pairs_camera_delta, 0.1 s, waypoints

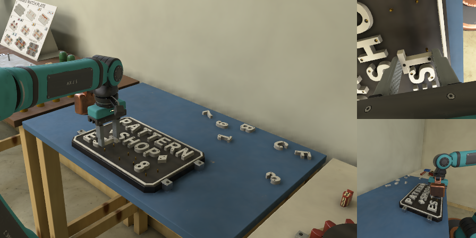R -218 62 1194, -4 90 44, -68 30 -67, 47. Camera 652, 4 -89 -44

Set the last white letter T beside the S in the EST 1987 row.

position x=+0 y=+2 z=+1 rotation rx=+0.0 ry=+0.1 rz=+0.0 grip=-10
